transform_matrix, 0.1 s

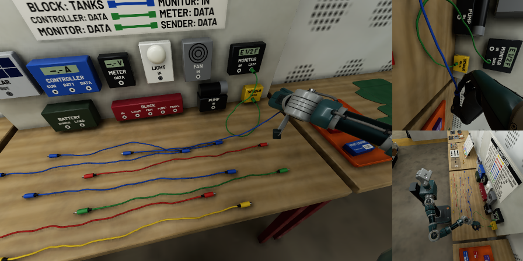R 574 -471 109, 27 -74 -61, 92 38 -6, 2, tips 18 34 106, 20 58 108, 7 44 67, -9 40 59, -21 39 54. Base. Head -12 45. Camera 132 -22 520, 69 -14 -71, -21 -98 0
matrix: -0.278 0.922 0.270 0.574 0.551 0.384 -0.741 -0.471 -0.787 -0.057 -0.615 0.109; gripper: 0.002; thumb: 0.018 0.034 0.106; index: 0.020 0.058 0.108; middle: 0.007 0.044 0.067; ring: -0.009 0.040 0.059; little: -0.021 0.039 0.054
base: 0.000 0.000 0.000
head: -0.210 0.784

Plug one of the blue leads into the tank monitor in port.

matrix: -0.376 0.850 0.370 0.579 0.495 0.521 -0.695 -0.459 -0.784 -0.079 -0.616 0.137; gripper: 0.000; thumb: 0.020 0.052 0.095; index: 0.022 0.040 0.095; middle: 0.007 0.044 0.064; ring: -0.010 0.041 0.057; little: -0.021 0.040 0.052
